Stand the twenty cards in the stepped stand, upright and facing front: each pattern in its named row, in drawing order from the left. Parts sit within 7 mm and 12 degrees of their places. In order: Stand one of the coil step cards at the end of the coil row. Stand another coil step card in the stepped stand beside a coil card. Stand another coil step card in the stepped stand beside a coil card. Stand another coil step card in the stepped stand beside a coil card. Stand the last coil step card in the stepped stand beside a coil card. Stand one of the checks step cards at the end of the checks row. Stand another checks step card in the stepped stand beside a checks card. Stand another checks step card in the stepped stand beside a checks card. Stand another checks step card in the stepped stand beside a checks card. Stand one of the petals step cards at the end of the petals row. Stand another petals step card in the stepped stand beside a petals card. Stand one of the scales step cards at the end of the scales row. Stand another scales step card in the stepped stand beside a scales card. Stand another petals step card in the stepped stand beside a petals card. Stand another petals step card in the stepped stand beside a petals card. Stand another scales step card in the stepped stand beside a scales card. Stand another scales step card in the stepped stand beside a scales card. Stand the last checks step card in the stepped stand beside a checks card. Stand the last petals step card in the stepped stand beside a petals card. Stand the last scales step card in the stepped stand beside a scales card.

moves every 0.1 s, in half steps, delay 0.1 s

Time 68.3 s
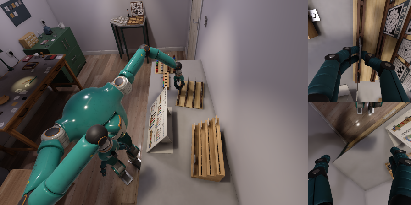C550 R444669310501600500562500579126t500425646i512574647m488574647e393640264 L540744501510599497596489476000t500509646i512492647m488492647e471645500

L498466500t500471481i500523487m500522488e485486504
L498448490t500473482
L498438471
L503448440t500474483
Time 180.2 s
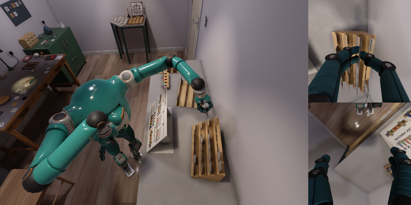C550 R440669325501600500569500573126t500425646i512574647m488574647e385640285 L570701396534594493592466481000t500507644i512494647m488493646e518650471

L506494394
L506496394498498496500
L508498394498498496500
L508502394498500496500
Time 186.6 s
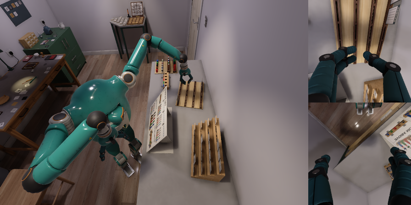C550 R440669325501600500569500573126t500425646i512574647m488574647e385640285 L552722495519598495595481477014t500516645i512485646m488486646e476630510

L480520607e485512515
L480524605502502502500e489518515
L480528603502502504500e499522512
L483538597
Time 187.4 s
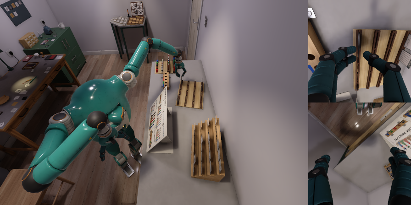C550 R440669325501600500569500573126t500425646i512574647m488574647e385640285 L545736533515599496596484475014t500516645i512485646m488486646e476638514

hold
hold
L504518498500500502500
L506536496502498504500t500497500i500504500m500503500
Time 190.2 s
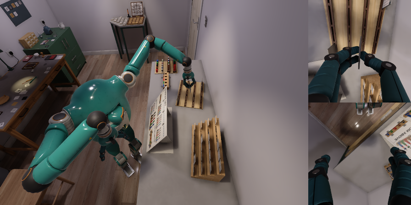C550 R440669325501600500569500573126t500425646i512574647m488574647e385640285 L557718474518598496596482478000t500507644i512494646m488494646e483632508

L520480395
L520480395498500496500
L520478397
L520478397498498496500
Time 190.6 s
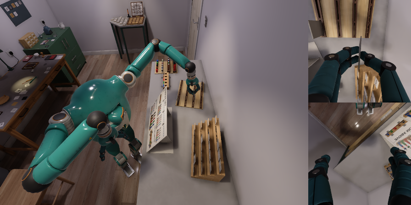C550 R440669325501600500569500573126t500425646i512574647m488574647e385640285 L561714451521598495595479478000t500507644i512494646m488494646e493637502

L520476397
L518476397
L518476397498500496500e555532439
L520478397e552522431
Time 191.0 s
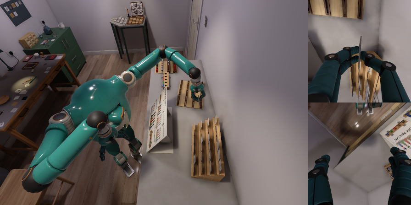C550 R440669325501600500569500573126t500425646i512574647m488574647e385640285 L565709428522597495595477479000t500507644i512494646m488494646e505645493

L520480397500498496500e550524423
L520480397500498496500e547524416
L520486397e541522410
L520484395498500496500
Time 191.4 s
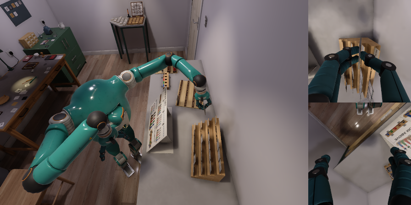C550 R440670325501600500569500573126t500425646i512574647m488574647e385640285 L570704406525597495595474480000t500507644i512494646m488494646e516650476

L520486395
L520492395498498498500
L520492395498498496500
L520496397
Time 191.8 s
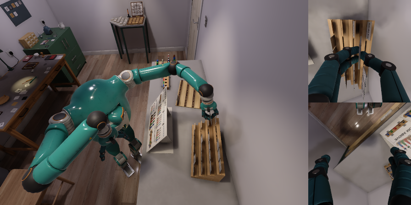C550 R440669325501600500569500573126t500425646i512574647m488574647e385640285 L574702382527596494594472481000t500507644i512494646m488494646e522654454

L517508403
L514522417
L511530449
L505530478
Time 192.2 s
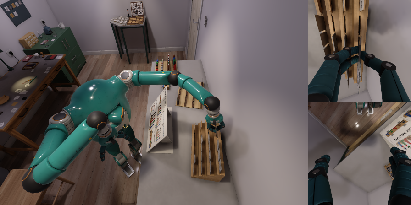C550 R440669325501600500569500573126t500425646i512574647m488574647e385640285 L577704363528596494594472481000t500507644i512494646m488494646e522656431

L502520496
L502508500
hold
hold
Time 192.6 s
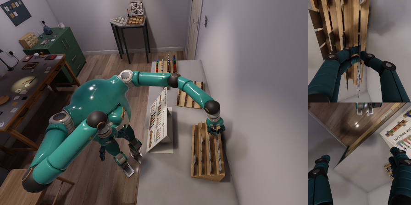C550 R440669326501600500569500573126t500425646i512574647m488574647e385640285 L578708361528596494594471481000t500507644i512494646m488494646e521658428

L498504500500498498500
L496510500
L496514500
L500516500502500500500
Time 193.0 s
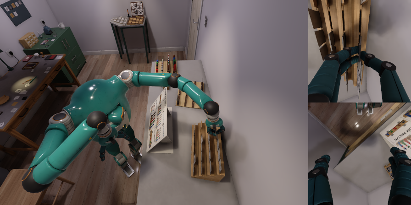C550 R440669325501600500569500573126t500425646i512574647m488574647e385640285 L577709361529595494594470482000t500507644i512494646m488494646e522659429

L502516500
L502516498
L508512498
L514508499
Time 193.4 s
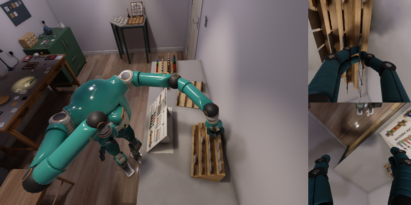C550 R440669325501600500569500573126t500425646i512574647m488574647e385640285 L578713361529596495594470482000t500507644i512494646m488494646e522660428

L516508497
L518514497
L514512499
hold
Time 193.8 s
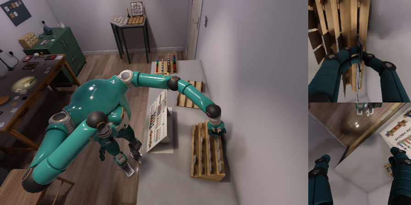C550 R440670325501600500569500572126t500425646i512574647m488574647e385640285 L581714361529596495594471482000t500508645i512494646m488494646e521661425

hold
hold
L500502500t500479488i500516492m500517491
Lt500493497i500506498m500506498
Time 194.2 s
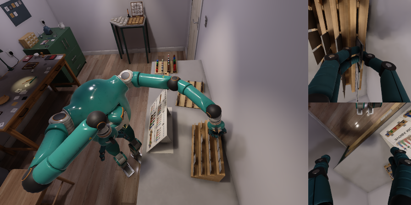C550 R440669325501600500569500573126t500425646i512574647m488574647e385640285 L581714361529596495594471482000t500508645i512494646m488494646e521661424

Lt500501500i500499500m500499500
Lt500502500i500498500m500498500
L500498500t500502499i500496500m500496500
L500492500t500503499i500495500m500496500
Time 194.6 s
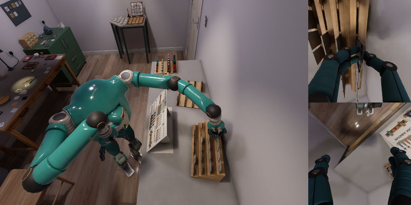C550 R440669325501600500569500573126t500425646i512574647m488574647e385640285 L581714361529596495594470482002t500511645i512492646m488492646e521661425

L500476498t500505500i500494501m500493501
L500460500
L500444508
L499438520i500498500
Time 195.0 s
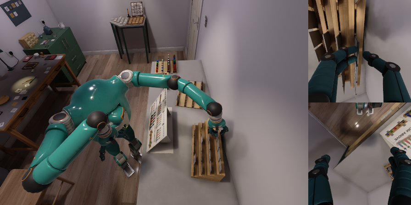C550 R440669325501600500569500573126t500425646i512574647m488574647e385640285 L581708361529595495594470482012t500516645i512487646m488486647e521659425

L501450548
L504474578500502502500
L505496600
L504508608500502502500
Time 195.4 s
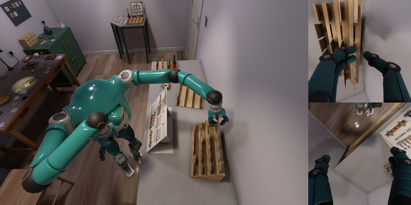C550 R440669325501600500569500573126t500425646i512574647m488574647e385640285 L582699374529596495594471481014t500516645i512485646m488485647e522654435

L504518608500502504500
L504522606
L506528608502500504500
L506528606502502504500
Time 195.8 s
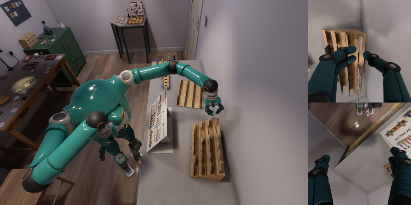C550 R440669325501600500569500573126t500425646i512574647m488574647e385640285 L583703397527596494594472480014t500516645i512485646m488485647e522654458

L506530606
L504530608500502502500
L504530608500502504500
L506528606
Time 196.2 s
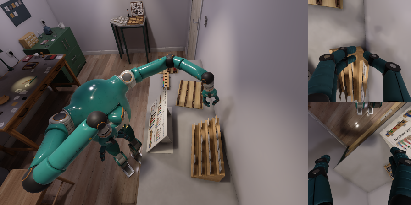C550 R440669325501600500569500573126t500425646i512574647m488574647e385640285 L584710421525597495594475479014t500516645i512485646m488485647e517654476

L506528606502502504500
L504526606
L506526606500502502500
L506524608500502504500
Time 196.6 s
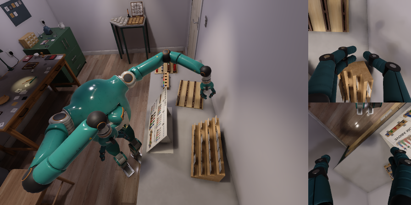C550 R440669325501600500569500573126t500425646i512574647m488574647e385640285 L585716444522597495595477478014t500516645i512485646m488485647e510651488

L504524608
L504524608502500502500
L506528608502500502500
L506530604500502502500
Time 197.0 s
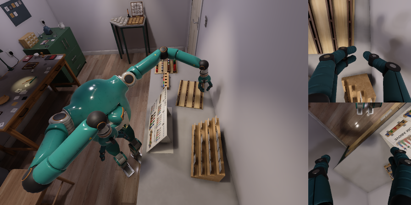C550 R440669325501600500569500573126t500425646i512574647m488574647e385640285 L586721469520598495595479477014t500516645i512485646m488485647e505648494

L505538596
L505544586
L503542556502500500500
L502536528
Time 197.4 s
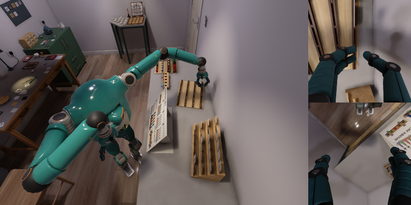C550 R440669325501600500569500573126t500425646i512574647m488574647e385640285 L587730489519598494595480476014t500516645i512485646m488485647e504650496

L500522508
L500508502
hold
hold
hold
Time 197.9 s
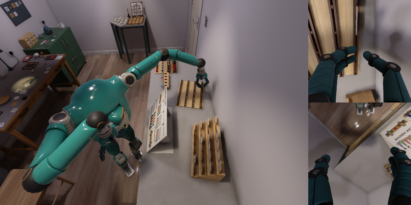C550 R440669325501600500569500573126t500425646i512574647m488574647e385640285 L587734491519598495595480476014t500516645i512485646m488485647e505652496

B496505500
B490513500
B485521500
B482524500
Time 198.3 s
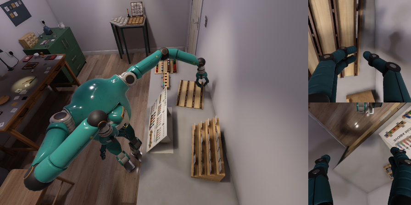C550 R440670329501600500569499572126t500425646i512574647m488574647e385640288 L588734494519598495595480476014t500516645i512485646m488485647e505652499

B483523500
B488517500
B495508500
hold
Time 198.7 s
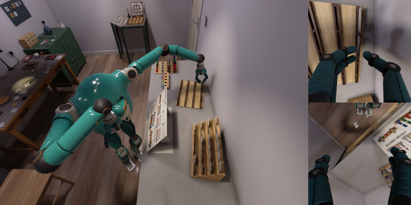C550 R442669342501600499569500573126t500425646i512574647m488574647e387640299 L589734507519598495595480476014t500516645i512485646m488485647e507652511

hold
hold
hold
hold
